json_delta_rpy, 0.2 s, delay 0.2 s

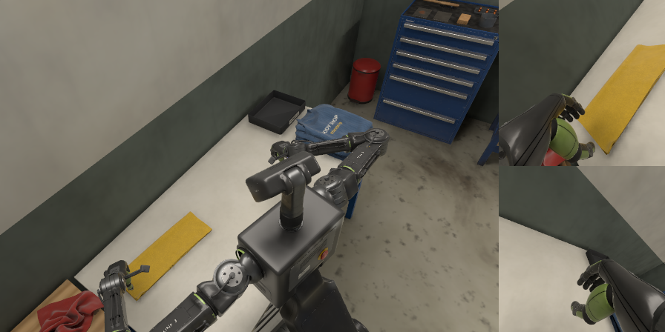R 404 -339 201, 20 -7 -98, 93 -31 21, 31, tips 15 24 124, 21 70 125, 4 70 125, -13 71 122, -28 73 109. L 423 423 120, 5 -4 -100, -97 24 -6, 54, tips 15 -12 124, 21 -82 125, 4 -81 126, -13 -82 121, -28 -84 110. Base. Camera -336 425 1294, 53 -43 -73, -68 -74 -6

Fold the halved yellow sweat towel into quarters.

{"right": {"grip": 0.33}, "left": {"position": {"x": 4.0, "y": 0.9, "z": -4.3}, "rotation": {"roll": 0.3, "pitch": -1.3, "yaw": -7.6}, "grip": 0.59, "thumb": {"thumb_x": -0.1, "thumb_y": 1.9, "thumb_z": 0.0}, "middle": {"middle_x": -0.4, "middle_y": -1.4, "middle_z": 0.0}, "ring": {"ring_x": 0.0, "ring_y": -0.9, "ring_z": 0.0}, "little": {"little_x": -0.1, "little_y": -1.0, "little_z": 0.0}}}
